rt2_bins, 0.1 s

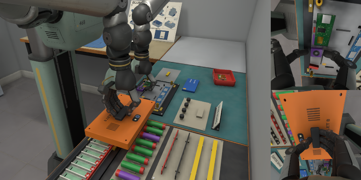R 414 -266 95, 1 1 -100, -100 0 -1, 18, tips 0 -19 145, 23 17 146, 0 17 146, -23 17 146. L 362 -2 17, -3 0 -100, 100 3 -3, 37, tips 0 28 129, 23 -100 131, 0 -26 131, -23 -102 129. Base. Camera 669 -722 467, -36 79 -50, 91 41 -1

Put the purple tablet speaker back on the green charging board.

0 128 128 128 128 128 128 248 128 128 128 128 128 128 128 128 128 128 128 128 128 128 128 128 128 128 202 128 127 128 128 128 128 128 129 128 128 128 128 128 128 128
